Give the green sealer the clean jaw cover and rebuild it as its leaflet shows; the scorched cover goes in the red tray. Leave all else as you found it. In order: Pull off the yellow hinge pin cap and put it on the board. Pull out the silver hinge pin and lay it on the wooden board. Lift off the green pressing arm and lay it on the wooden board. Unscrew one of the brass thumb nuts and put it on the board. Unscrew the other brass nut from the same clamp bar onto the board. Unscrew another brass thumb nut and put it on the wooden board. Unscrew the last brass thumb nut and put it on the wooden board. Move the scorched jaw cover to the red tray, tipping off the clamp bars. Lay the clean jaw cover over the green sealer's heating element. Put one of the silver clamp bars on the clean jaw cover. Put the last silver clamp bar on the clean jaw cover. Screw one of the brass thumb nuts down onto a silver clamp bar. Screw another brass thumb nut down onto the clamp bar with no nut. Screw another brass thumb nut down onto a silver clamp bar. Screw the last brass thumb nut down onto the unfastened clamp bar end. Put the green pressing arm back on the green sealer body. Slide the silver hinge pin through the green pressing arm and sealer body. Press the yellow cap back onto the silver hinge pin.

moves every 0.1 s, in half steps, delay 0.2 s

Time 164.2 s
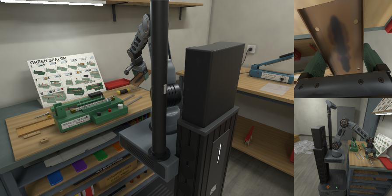C522 R491585555518591536422490562081e509500469

R412528570494506521500
R410528570496506520500
R411528572496506520500
R410528570493504519500
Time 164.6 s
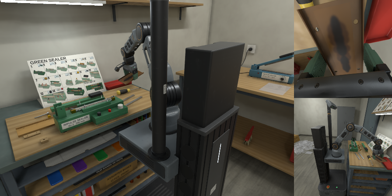C522 R470589572503595530428481567081e501510485

R412526570493504519500
R423524563494506516500
R434520553494504514500
R451516540497502511500
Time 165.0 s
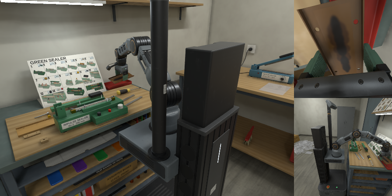C522 R450595587491597524434476571081e491528501

R468512526498502509500
R483506513
hold
hold
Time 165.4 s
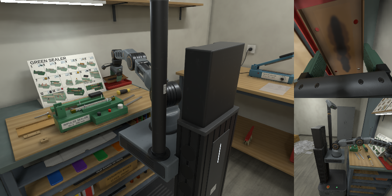C522 R439598596484596522438473574081e486550510

hold
R503504489497500497500
R503508476492500494500
R504520472487500491500
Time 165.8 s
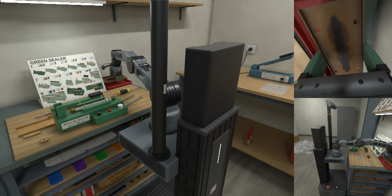C522 R438599597483596521439472574081e485553511

R507530475486500489500
R506534484491500492500
R502528493
R500526500
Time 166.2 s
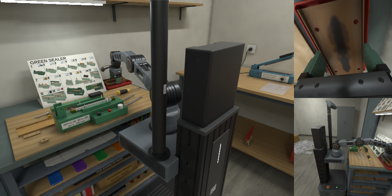C522 R439602592488598515437481576081e485551510

R499530502498502501514
R499530502501502502504
hold
hold
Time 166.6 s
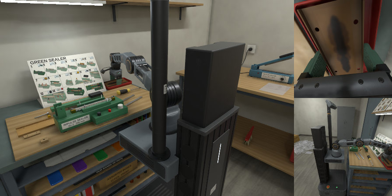C522 R439605590491599512437485576081e484553510

hold
R493524506503500503500
R495510506
hold
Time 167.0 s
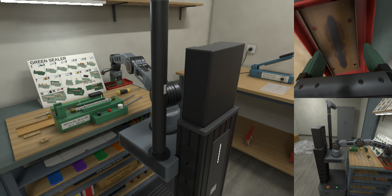C522 R440608590492599511437486576085e484553510

hold
hold
R499496502
R500476500
R499436498
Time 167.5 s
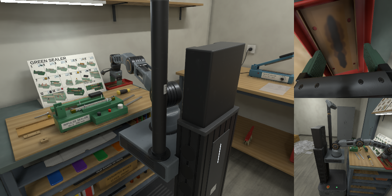C522 R440608590491599511437486576085e484553510

R498404492
R491390478500500500500
R482390460498500499504
R469402436
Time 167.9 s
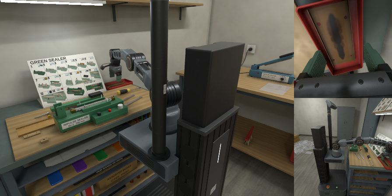C522 R439595589490599512437484576085e485548509

R458426416498500499500
R453452399
R449476392497500497500
R446496389
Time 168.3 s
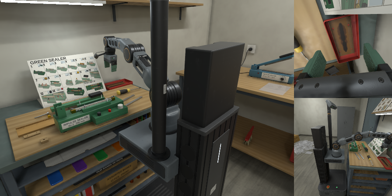C522 R433574576491599511437486576087e483533500

R446508387495500497500
R446512387
R446512389498500499500
R446512387495498497500
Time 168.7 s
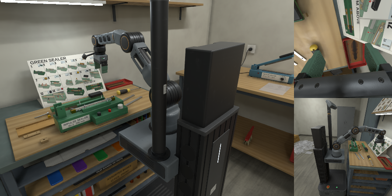C522 R421572551493599509437488577089e482518484

R446512387
R446514389497500497500
R446514389495500497500
R446512387
